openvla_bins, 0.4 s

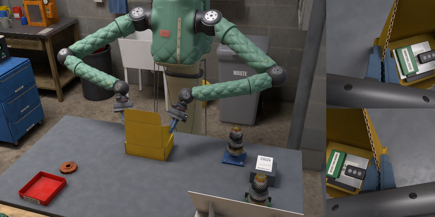R -217 87 1908, 11 98 -18, -99 9 -10, 2. L 37 120 1830, -42 91 -1, -71 -32 63, 2. Base. Camera 2032, -4 -86 -51

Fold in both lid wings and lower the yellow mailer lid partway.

143 128 134 114 175 159 0 120 126 141 111 78 108 0 128 128 128
